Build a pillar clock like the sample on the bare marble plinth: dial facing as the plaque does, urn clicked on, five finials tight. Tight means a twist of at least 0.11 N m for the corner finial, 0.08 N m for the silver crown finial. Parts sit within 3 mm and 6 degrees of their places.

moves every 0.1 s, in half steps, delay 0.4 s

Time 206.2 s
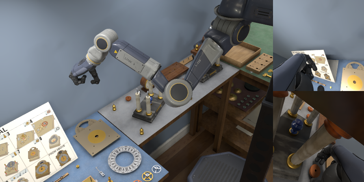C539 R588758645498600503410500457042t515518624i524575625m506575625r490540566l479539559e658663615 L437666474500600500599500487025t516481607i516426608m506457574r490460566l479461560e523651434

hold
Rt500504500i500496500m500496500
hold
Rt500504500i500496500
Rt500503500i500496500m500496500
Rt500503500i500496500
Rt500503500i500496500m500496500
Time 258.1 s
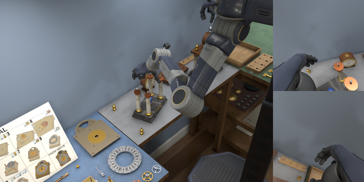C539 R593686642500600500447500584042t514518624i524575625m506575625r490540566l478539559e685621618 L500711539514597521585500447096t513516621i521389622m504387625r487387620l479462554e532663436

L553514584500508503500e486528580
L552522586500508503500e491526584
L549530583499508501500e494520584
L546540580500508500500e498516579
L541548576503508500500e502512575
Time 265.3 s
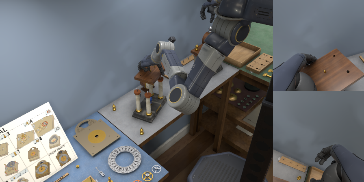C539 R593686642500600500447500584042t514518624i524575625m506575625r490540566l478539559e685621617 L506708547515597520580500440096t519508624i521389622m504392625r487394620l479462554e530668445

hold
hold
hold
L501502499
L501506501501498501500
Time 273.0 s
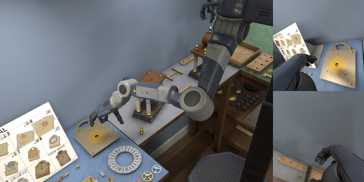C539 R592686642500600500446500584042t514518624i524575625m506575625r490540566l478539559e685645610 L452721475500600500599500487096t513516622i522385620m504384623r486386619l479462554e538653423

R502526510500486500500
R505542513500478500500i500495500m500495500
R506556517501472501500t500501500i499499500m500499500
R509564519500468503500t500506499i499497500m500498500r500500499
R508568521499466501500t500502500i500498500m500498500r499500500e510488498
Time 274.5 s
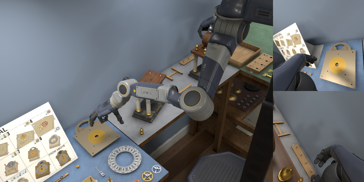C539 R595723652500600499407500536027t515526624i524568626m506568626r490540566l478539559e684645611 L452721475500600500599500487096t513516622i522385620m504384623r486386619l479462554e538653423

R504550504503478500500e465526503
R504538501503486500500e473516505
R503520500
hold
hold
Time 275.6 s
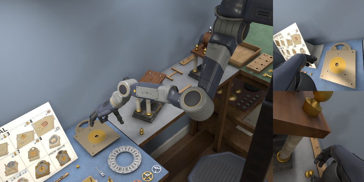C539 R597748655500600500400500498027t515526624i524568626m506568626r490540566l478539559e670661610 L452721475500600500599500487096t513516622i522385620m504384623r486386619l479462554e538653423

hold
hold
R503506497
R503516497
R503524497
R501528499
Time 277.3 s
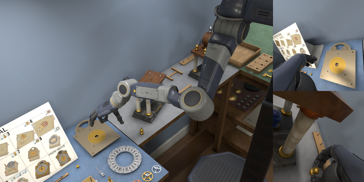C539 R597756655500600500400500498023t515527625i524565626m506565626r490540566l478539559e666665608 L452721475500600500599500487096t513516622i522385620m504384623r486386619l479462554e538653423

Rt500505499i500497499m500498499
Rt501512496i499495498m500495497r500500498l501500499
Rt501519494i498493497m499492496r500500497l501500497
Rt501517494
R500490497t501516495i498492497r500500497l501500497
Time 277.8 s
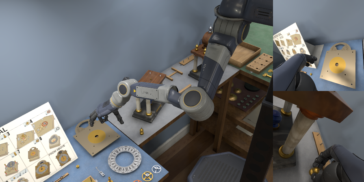C539 R597756655500600500400500498013t515530625i524558626m506559626r490540566l478539559e666665608 L452721475500600500599500487096t513516622i522385620m504384623r486386619l479462554e538653423

R496476496r500500497
R486458492500496500500r500500497l500501498e513476515
R471440484497492500500r500500497l500500498e514466523
R462426473497488500500e512462525
R457418464497486500500r500501497l500501498e514460523
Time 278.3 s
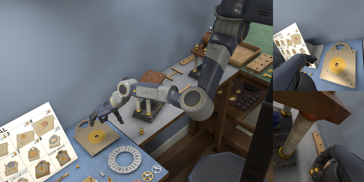C539 R597755655500600500400500498010t515533624i524558626m506559625r490540562l479539556e666665608 L452721475500600500599500487096t513516622i522385620m504384623r486386619l479462554e538653423

R458414456499486501500e514458523
R462412449499486501500e514456523
R465414446499488501500t501517495i498491497m500492497r499501498l500501499e509456522
R464420442499488501500t501518494e504458522
R458428437499488501500l500501499
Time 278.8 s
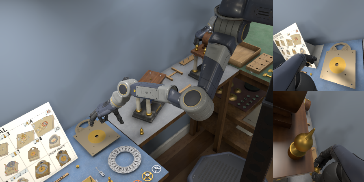C539 R587736648500600498401500488010t515533625i524558626m506559625r490541558l479540553e671656614 L452721475500600500599500487096t513516622i522385620m504384623r486386619l479462554e538653423

R449438431499490501500m500491496r500502499
R442448427500492500500e469470531
R437460423500494500500e455472535
R436470422500496500500e446480532
R436478419501496501500e436490528
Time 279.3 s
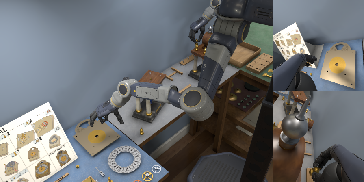C539 R576714632499600498403499477010t515533625i523558626m506559626r490542556l478542551e673644620 L452721475500600500599500487096t513516622i522385620m504384623r486386619l479462554e538653423

R436486416501496501500e429496524
R437490415500496500500e423506519
R441494413500496500500e418512512
R442496412e415514506
R442498412501498501500
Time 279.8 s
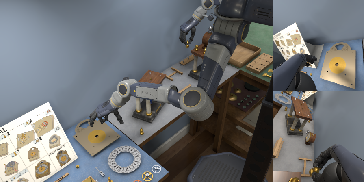C539 R558706611500600499404499472010t515533625i523558626m506559625r490543556l478542551e660638628 L452721475500600500599500487096t513516622i522385620m504384623r486386619l479462554e538653423

R442498412501496501500
R442496412
R444496410499498501500e407520477
R444494410499496501500e405512473
R444492413e405510464
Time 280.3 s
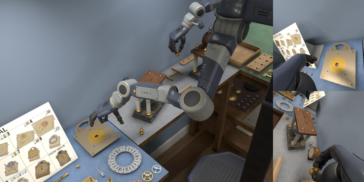C539 R541705587500600500405500468010t515533625i523558626m506559625r490543556l478542551e637641631 L452721475500600500599500487096t513516622i522385620m504384623r486386619l479462554e538653423

R447492416501498501500e412508460
R453494421501496501500e420504457
R463500436e439504460
R476508459e462506470
R489510479
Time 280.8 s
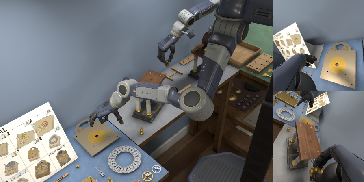C539 R524704563500600500406500466010t515533625i523558626m506559625r490543556l478542551e611646624 L452721475500600500599500487096t513516622i522385620m504384623r486386619l479462554e538654422

R497504494499500501500
hold
hold
hold
R503506497
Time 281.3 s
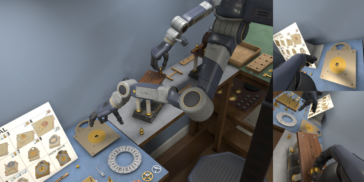C539 R516705550500600500407500464010t515533625i523558626m506559625r490543556l478542551e596647615 L452721475500600500599500487096t513516622i522385620m504384623r486386619l479462554e538653423

R503514497
R503512500
R503508503
R504508501
R503506500
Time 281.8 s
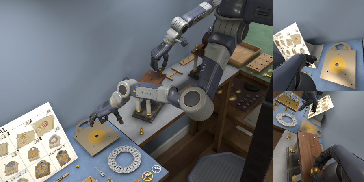C539 R516706550500600500407500464010t515533625i523558626m506559625r490543556l478542551e596648615 L452721475500600500599500487096t513516622i522385620m504384623r486386619l479462554e538653423

R503504500
R501502501
hold
hold
R501502501501536499500
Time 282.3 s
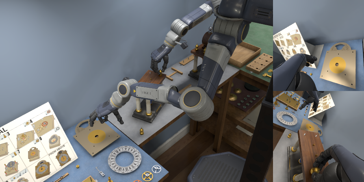C539 R516709550500600500407500464010t515532625i523557626m506558625r490543556l478542551e597650614 L452721475500600500599500487096t513516622i522385620m504384623r486386619l479462554e538653423

R501502501500574500500
R501502501500590500500e482546451
R501502501500592500500
R501502501501592501500e459526432
R501502501501594501500
R503502503501594499500e451508420
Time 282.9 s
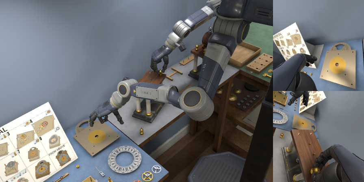C539 R516709550500600500401500490010t515532625i523557626m506558625r490543556l478542551e597655610 L452721475500600500599500487096t513516622i522385620m504384623r486386619l479462554e538653423

R504502501501592499500
R504502501501586499500
R504502501500576500500e466490434
R506502500501546501500
R506502500500516500500
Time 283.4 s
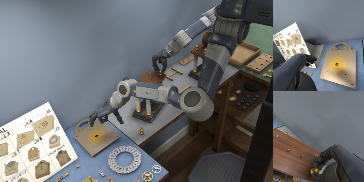C539 R516709550500600499428501570010t515532625i523557626m506558625r490543556l478542551e586661592 L452721475500600500599500487096t513516622i522385620m504384623r486386619l479462554e538653423

R504502501500504500500
hold
hold
R504500498500488500500t501515495i499493497m499494497
R503500497499472499500t500506498i500497499m500498499
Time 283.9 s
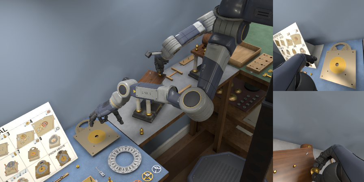C539 R516709550500600500473500596010t515532625i523557626m506558625r490543556l478542551e579660579 L452721475500600500599500487096t513516622i522385620m504384623r486386619l479462554e538653423

R504500498499442499500t500499500i500501500m500501500
R504500498500414500500t500497500i499502500m501501500e536504573
R504500498501402501500t500497500i499503500m500503500
R504500498500402500500t500496500i500503500m500504500e549492583
R506498500500402500500i500505500m500504500r500499502l500500502
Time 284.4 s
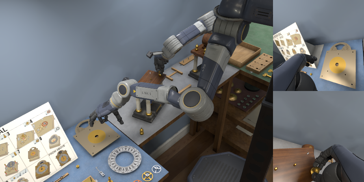C539 R516709550500600500465500594011t515532624i524558626m506559625r490543556l478542551e580660581 L452721475500600500599500487096t513516622i522385620m504384623r486386619l479462554e538653423

R504498501499402501500t501500500r500498506l501498505e544472576
R503498503499404501500t500501500r500498504l501497505
R502498504500408500500r500497504l501498505
R502498504499418499500t500501500r500498504l500500503
R500498503497426500500l500500502
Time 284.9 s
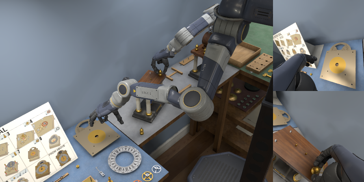C539 R516709550501600500405500531020t515527625i523562626m506564625r490543556l478542551e592660602 L452721475500600500599500487096t513516622i522385620m504384623r486386619l479462554e538653423

R500498503499432501500l500500502e486458515
R500496503500434500500r500501502e479466502
R500496503499432499500
R501496501497430500500 L503498500
R503498500499422501500
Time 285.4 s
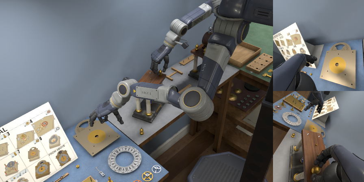C539 R516710550500600500413501451021t515529625i523565626m507565625r490539564l479540558e596648615 L452721475500600500599500487096t513516622i522385620m504384623r486386619l479462554e538653423

R503498500500412500500e445498450
R501498499500412500500
R501498499499420501500
R504498498499446501500
hold
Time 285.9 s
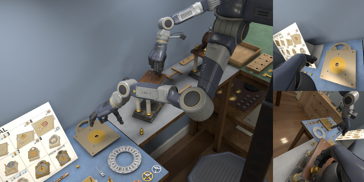C539 R516709550500600500462500407021t515529625i523565626m507565625r490540566l479540559e590646611 L452721475500600500599500487096t513516622i522385620m504384623r486386619l479462554e538653423

hold
hold
hold
hold
Rt500501500i500498500m500499500
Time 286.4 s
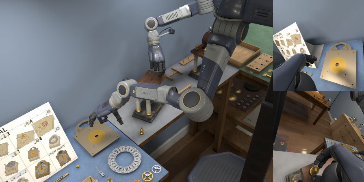C539 R516709550500600499519499402021t515529625i523565626m507565625r490540566l479540559e579644599 L451721475500600500599500487096t513516622i522385620m504384623r486386619l479462554e538653422

R503500500500504500500t500506499i500496499m500497499l500500499
R504500501500512500500t500504500i501496500m500496500l500499500e506496511
R506498503500526500500t500504499i500497499m500498499
R504498501501554501500t501509498i500496499m500497499r500500498l501500498
R506500500500582500500t502514496i499494498m499495498r500500497
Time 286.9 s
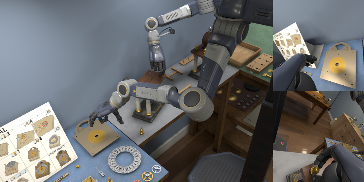C539 R516709550500600499519499402021t515529625i523565626m507565625r490540566l479540559e579644599 L452721475500600500599500487096t513516622i522385620m504384623r486386619l479462554e538654422

R506498500500586500500t502513496m499495498l501501497e555504553
R504498498500580500500t502511496r500500497l501500497
R504498498500576500500t502510497i499494498m500494498r500500497
R504498498499572501500t502509497m500495498r500500497l500500498e525506517
R503498497499570501500r500500497l500500498e527536500
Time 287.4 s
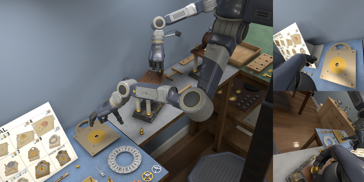C539 R516710550500600500478500402012t514534624i524560625m506561625r490540564l479539558e587646608 L452721475500600500599500487096t513516622i522385620m504384623r486386619l479462554e538653422

R504498498500572500500t503509498i499495499m500496499l500500498
R504498498500574500500t503509498i499496499r500501497l500501498
R503498497500578500500
R501498499501586499500t503506498i499496499m500497499l500501499
R501498499503596500500t503504499i499498499m500498499r499502499l500501499
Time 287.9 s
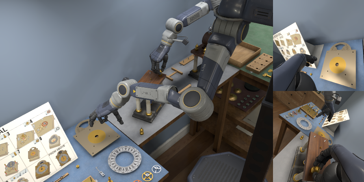C539 R516710550500600500420500441011t514534624i524560625m506560624r490540560l479540554e597648615 L452721475500600500599500487096t513516622i522385620m504384623r486386619l479462554e538653422

R501498499503600500500t503503499m500499499r499502500l500501500e459534427
R501498499503600500500t502502500i500499500r500501502l500500502
R501498499501600499500r500499503e444508416
R503500500501598499500t502507498i500497499m500497499r500499502e440490420
R503500503503592500500t501506498
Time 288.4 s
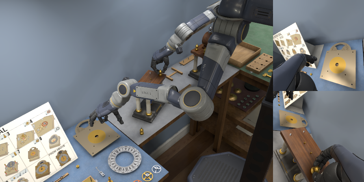C539 R516709550500600499401500515012t514533624i524560625m506561625r490541557l478541552e596660605 L452721475500600500599500487096t513516622i522385620m504384623r486386619l479462554e538653422

R504498501501578499500t501504499i500499500
R506498503501546499500t501505499
R506498503501516499500t501506499i499498500m500496499r500501499
Rt500504499r500501500
Ri500499499m500497499
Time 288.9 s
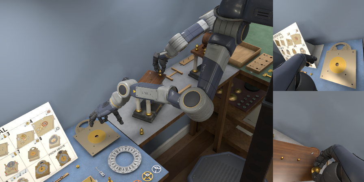C539 R516709549499600499452500588012t515533624i524559625m506561625r490541559l478541554e582662584 L452721475500600500599500487096t513516622i522385620m504384623r486386619l479462554e538653422

R506500500500498500500t500503499m500498499r500500501
R504500501500488500500t500501500i500499500m500499500r500499500
R503500500500472500500t500499500i500501500m500501500e505496524
R503500500500442500500t500498500i500502500m500502500r500500499
R501498501500414500500t500497500i500504500m500504500
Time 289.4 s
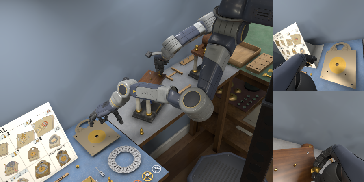C539 R516709550500600499471500596012t516533624i523560625m506561625r490542559l478541554e580661579 L452721475500600500599500487096t513516622i522385620m504384623r486386619l479462554e538653422

R504498501500404500500e546498583
R504498501499402501500m500501500
R504500501499400501500r500500502l500500502e549482580
R504498501500400500500t499499500r500499505l500499504
R503498500499404501500e528458564
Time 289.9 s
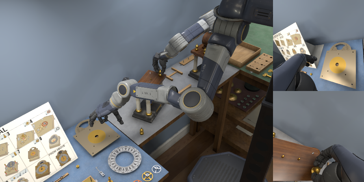C539 R516709550500600500434501575017t516531625i524562625m506563625r490542559l478541554e585662589 L452721475500600500599500487096t513516622i522385620m504384623r486386619l479462554e538653422

R503498500499408501500r500499504l501499503
R503498503499418501500r500500502l501499502
R500496503497426500500r500500502
R499496504499430499500l500500501
R499496501499432501500
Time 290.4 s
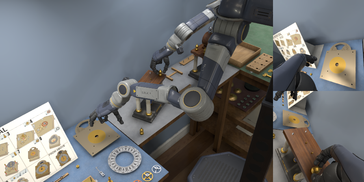C539 R516710549501600500400501491020t515529625i524564625m506564625r490541563l478540557e596655610 L452721475500600500599500487096t513516622i522385620m504384623r486386619l479462554e538653422

R500496500499432501500
R501498501500430500500
R503498500500420500500
R503498500499410501500
R501498499499410501500e434482436
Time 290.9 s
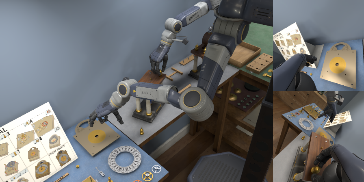C539 R516710550500600501431501428020t515529625i524564625m506564625r490541566l478539559e595646615 L452721475500600500599500487096t513516622i522385620m504384623r486386619l479462554e538653422

R501498499500420500500
R503496500500450500500
R504498501500482500500
hold
hold
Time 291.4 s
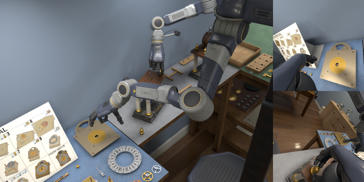C539 R516710550500600500500500400020t515529625i524564625m506564625r490541566l478539559e583646603 L452721475500600500599500487096t513516622i522385620m504384623r486386619l479462554e538653422

hold
hold
R504498498500502500500t500502500i500499500
R506498500500504500500t500507498i499497499m500498499r500500499l501500499
R506500503500512500500t500504500i500497500m500497500r500499500l501500500
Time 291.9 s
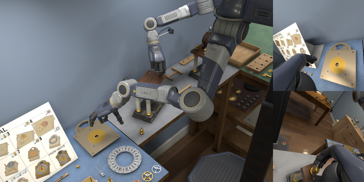C539 R516709550500600500523500403020t515529625i524564625m506564625r490541566l478539559e578644597 L452721475500600500599500487096t513516622i522385620m504384623r486386619l479462554e538653422

R504500501500524500500t500504499m500498500
R504498501501554501500t501509498i500497499m500497499r500500498l500500498e542510546
R506498500501582501500t502514496i499494498m500495498r500500497
R506498500499590501500t502513496m500495498r500500497l501500497e561510558
R504498498499586501500t503513496i499493498m500494498r500500497l501501497
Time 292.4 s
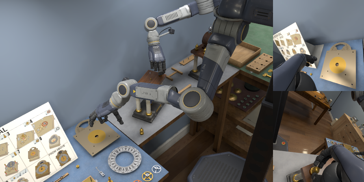C539 R516709550500600500518500402015t515532624i523562625m506563625r490540565l479539559e579644599 L452721475500600500599500487096t513516622i522385620m504384623r486386619l479462554e538653422

R506498497500580500500r500500497
R506498497500576500500r500500497l500500498e532518516
R504498496499574501500t503510497i499494498m500496498r500500497l500500498e532546497
R504498496499574501500i499495499m500496499l500500498
R503498497500574500500t503508498i499496499m500497499r500501498l500501498
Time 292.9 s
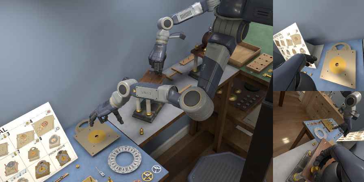C539 R516710550500600501451501413011t514535624i524561625m506561624r490540562l479540556e592646612 L452721475500600500599500487096t513516622i522385620m504384623r486386619l479462554e538653422

R503498497500580500500t503507498m500497499
R503498497501588501500t503506499i499497499m500498499l500501499
R501498499503596500500t503505499i499498499r499501499
R501498499503600500500t503504499m500499499r499502500e456528427
R501498499503600500500t503504499m500499500l500500501
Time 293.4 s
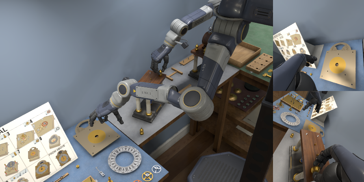C539 R516710550501600499406500466011t514534624i524560625m506561625r490540558l479540553e599655612 L452721475500600500599500487096t513516622i522385620m504384623r486386619l479462554e538653422

R500498500501600501500r500501502e444502419
R501498501503596500500t503506498m500498499e440486423
R501498501501588499500r500500501
R504498501501570499500t502507498i500497500m500496499r500500499
R504498501501536499500t502510497i499496499m500495498r500500498l500500499
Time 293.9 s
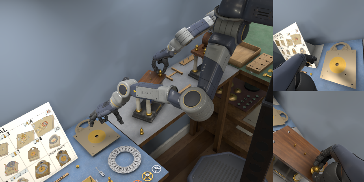C539 R516710550500600499415501552013t514533624i524561625m506561625r490542557l478541552e592665595 L452721475500600500599500487096t513516622i522385620m504384623r486386619l479462554e538653422

Rt502512497i499494499m500494498
Rt501510497i499495498r500501498
Rt501509498i499496499m499496499l500501499
Rt500507498i499498499m499497499
Rt500505499m500498499
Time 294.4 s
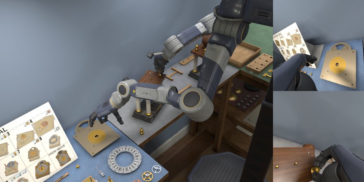C539 R516710550500600499467501594012t516534624i524560625m506561625r490542558l478541553e581663579 L452721475500600500599500487096t513516622i522385620m504384623r486386619l479462554e538653423

R504498501500492500500t500502500i500499500m501499500l500499500
R503500500500478500500t500499500i501500500m501500500e504498520
R503500500500448500500t500498500i500501500m500502500
R503500500500418500500t500497500i500503500m500503500e537504569
R504500501499404501500
R504498501499402501500m500501500e552494583
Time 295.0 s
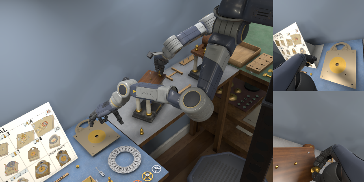C539 R516709550500600500465500594012t516533624i523561625m506561625r490543556l478542551e582663579 L452721475500600500599500487096t513516622i522385620m504384623r486386619l479462554e538653422

R504498501499400501500r500499502l500500503
R503498500500400500500t500499500r500498506l501499503e541472573
R503498500499404501500i500501500r500499504l501498506
R501498501499410501500t499499500
R503498503499416501500r500498504l500500503e498444541
